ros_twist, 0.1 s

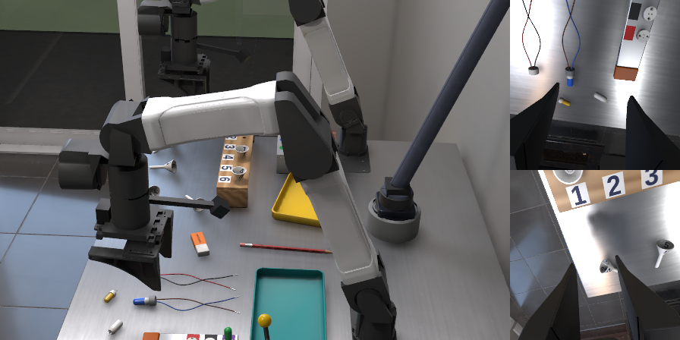R 395 -294 120, 2 3 -100, 3 100 3, 44. L 396 294 117, 3 -3 -100, 6 100 -3, 75. Camera 211 1195 851, 4 -85 -52, -100 -5 1

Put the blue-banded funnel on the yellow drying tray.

right_twist: {linear: {x: -0.073, y: -0.017, z: 0.030}, angular: {x: 0.54, y: -0.65, z: 0.31}}
right_gripper: {position: 0.044}
left_twist: {linear: {x: 0.000, y: 0.000, z: 0.000}, angular: {x: 0.00, y: 0.00, z: 0.00}}
left_gripper: {position: 0.075}
